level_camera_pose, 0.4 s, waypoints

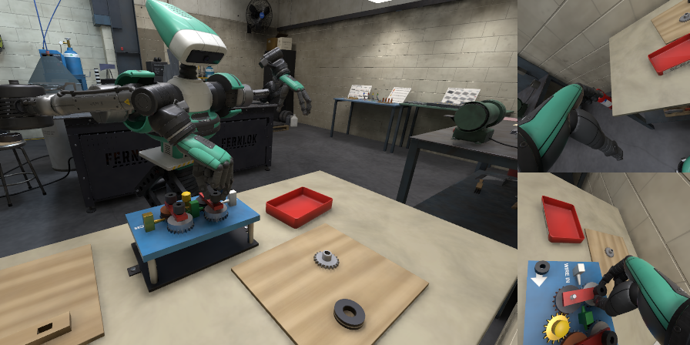R -87 244 486, 0 100 -1, 100 0 -4, 8, tips 16 30 124, 17 63 126, 7 45 63, -10 42 56, -22 42 51. L 135 131 1016, 0 100 0, -83 1 55, 96, tips 15 12 123, 21 -106 124, 4 -106 125, -13 -107 122, -28 -104 102. Base. Camera 383, 1 36 93, 100 -3 0
R478561371500600499600500496008t500500500i500500500m500500500r500500500l500500500 L534533504500600500417501555096t500500500i500500500m500500500r500500500l500500500 B500500500

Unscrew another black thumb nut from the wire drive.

R478560372500600500567500575000t502520494i502478492r500499501
